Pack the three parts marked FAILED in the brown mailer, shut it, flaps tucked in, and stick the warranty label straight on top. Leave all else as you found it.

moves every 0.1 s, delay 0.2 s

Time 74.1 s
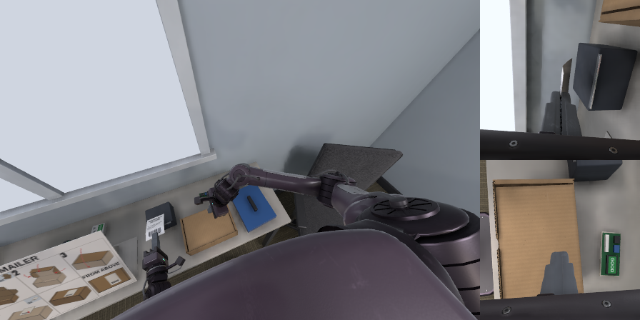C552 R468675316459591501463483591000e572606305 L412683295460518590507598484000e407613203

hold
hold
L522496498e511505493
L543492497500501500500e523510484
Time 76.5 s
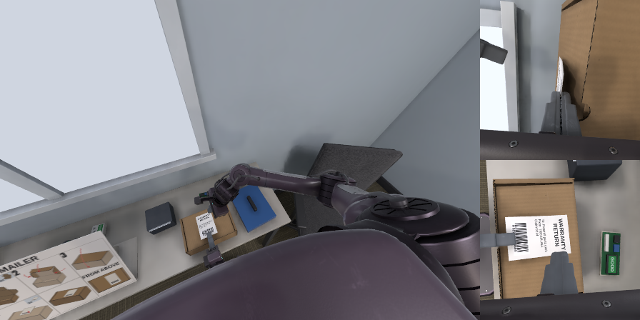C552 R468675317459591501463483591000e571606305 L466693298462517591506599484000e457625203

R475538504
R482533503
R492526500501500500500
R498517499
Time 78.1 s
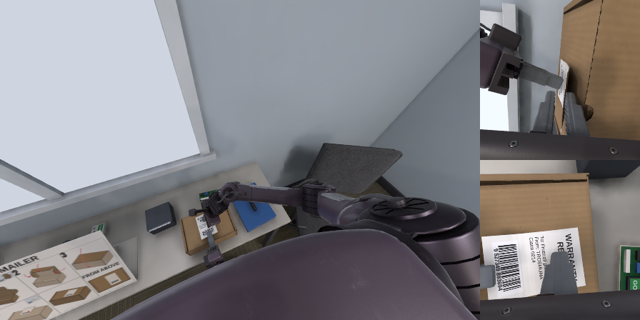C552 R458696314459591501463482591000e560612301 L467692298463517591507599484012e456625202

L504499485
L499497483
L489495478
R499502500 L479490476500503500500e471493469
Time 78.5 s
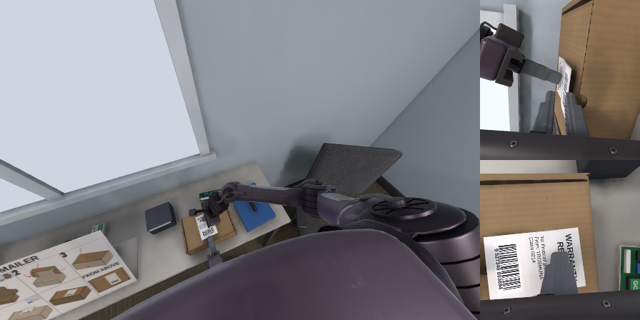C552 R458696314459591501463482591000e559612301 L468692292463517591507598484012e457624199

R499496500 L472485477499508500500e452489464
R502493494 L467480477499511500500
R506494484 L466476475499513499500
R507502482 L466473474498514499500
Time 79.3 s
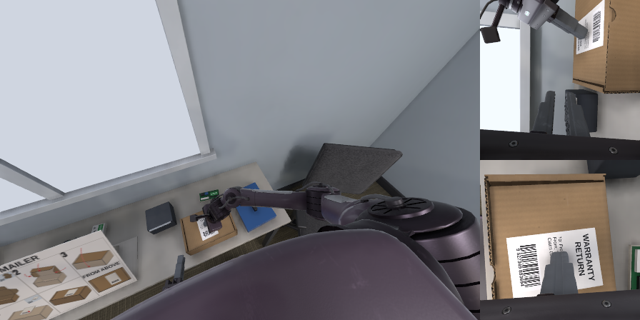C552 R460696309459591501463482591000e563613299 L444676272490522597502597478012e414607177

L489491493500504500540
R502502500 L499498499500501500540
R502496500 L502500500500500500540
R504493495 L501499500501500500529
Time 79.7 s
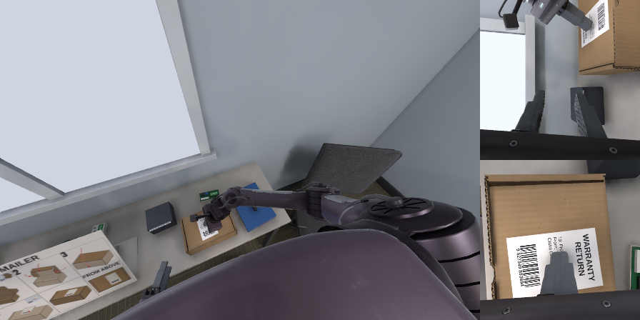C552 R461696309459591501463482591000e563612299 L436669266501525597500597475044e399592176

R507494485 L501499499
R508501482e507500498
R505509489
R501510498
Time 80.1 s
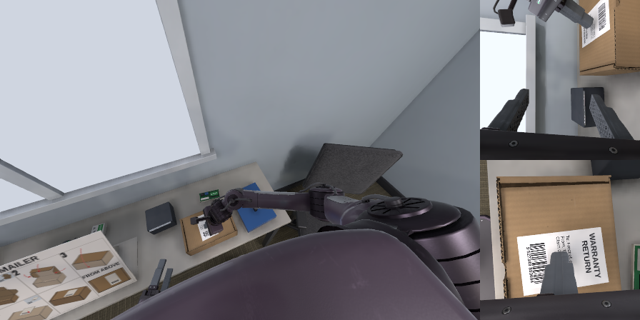C552 R463695304459591501463483591000e566612298 L436669266501524597500597476080e399592175

hold
hold
hold
R501502500
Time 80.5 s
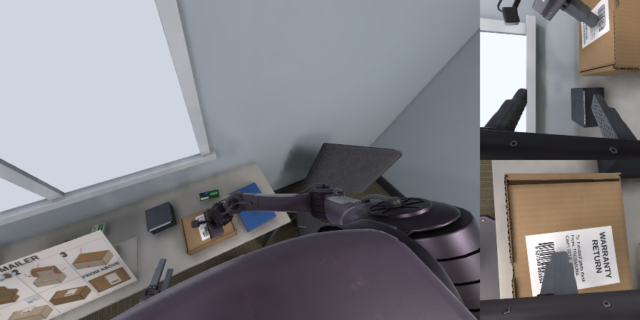C552 R462696304459591501463482591000e566613298 L436669267501524597500597476080e398593176

R501496500
R503493495
R507494485
R508502482
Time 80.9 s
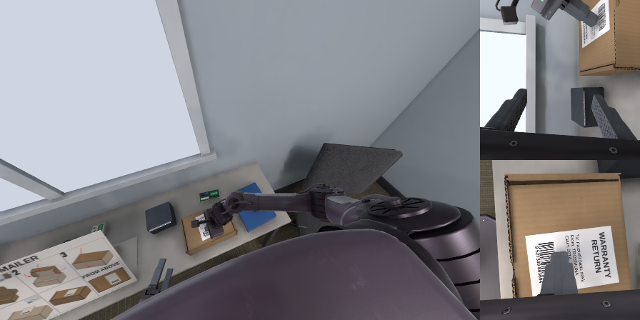C552 R463695303459591501463483591000e566612298 L436669266501524597500597476080e399593175

R505509490
R502510498
hold
hold
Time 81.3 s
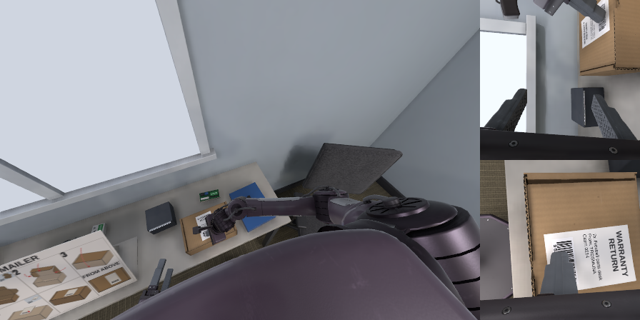C552 R465697298459591501463482591000e568613297 L436669266501524597500597476080e399593176

hold
hold
R501491501
R502477503500500500540
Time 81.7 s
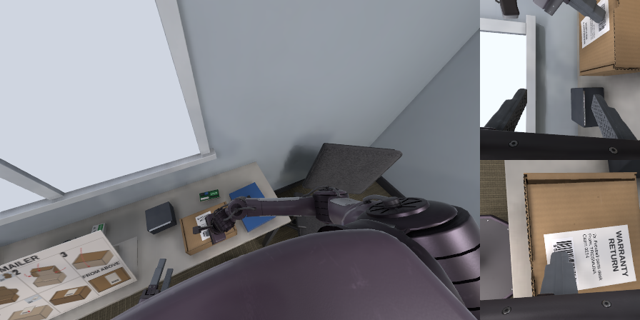C552 R465697298459591501463483591000e568613297 L436669267501524597500597476080e399593176

R506465508500500500540
R514462513500500500540
R519460519500500500540
R522459523500500500540
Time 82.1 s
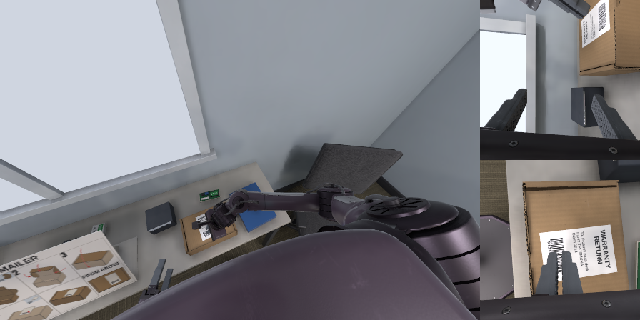C552 R467686300459591501463483591012e572611298 L437669266501524597501597476080e399593175

R522458525500500500540
R521461523500500500532e513480515
R513476514
R505492504
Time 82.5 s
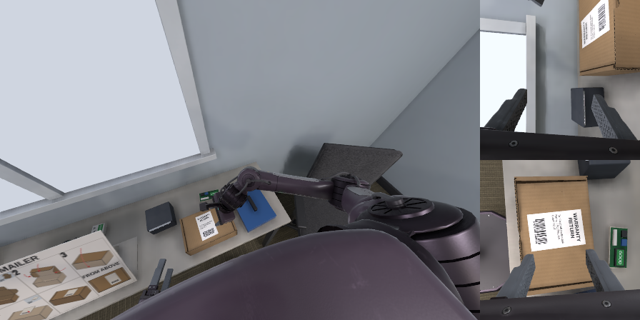C552 R476668310459591501463482591070e579605302 L436669266501524597500597476080e399593175

hold
hold
hold
hold
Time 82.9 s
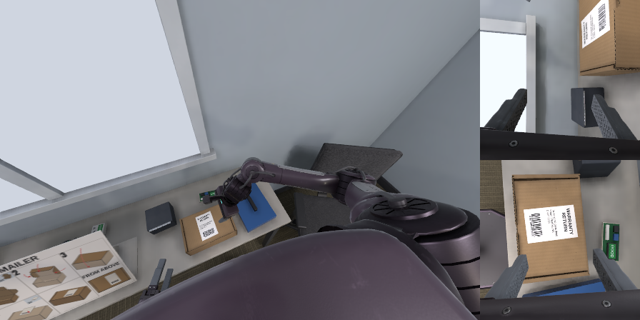C552 R478664313459591501463482591080e581601305 L436669266501524597500597476080e399593175

hold
hold
hold
hold
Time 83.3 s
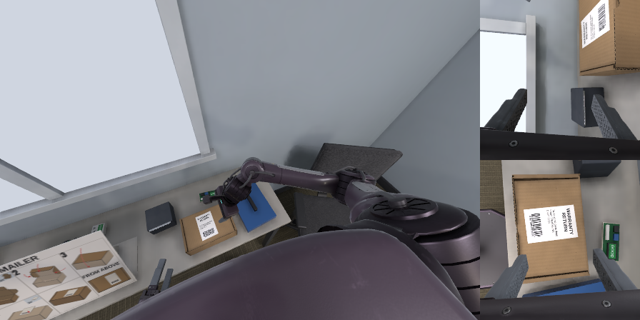C552 R478664313459591501463482591080e581601305 L436669266501524597500597476080e399593175

hold
hold
hold
hold
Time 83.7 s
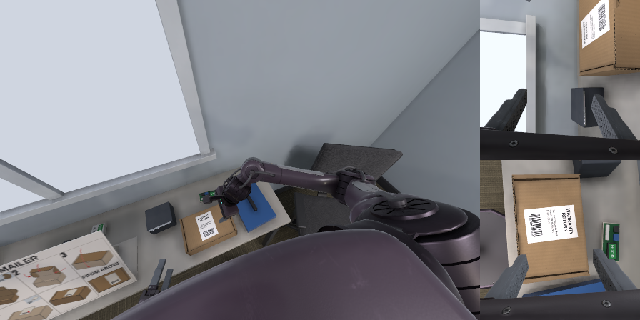C552 R478664313459591501463482591080e581601305 L436669266501524597500597476080e399593175

done
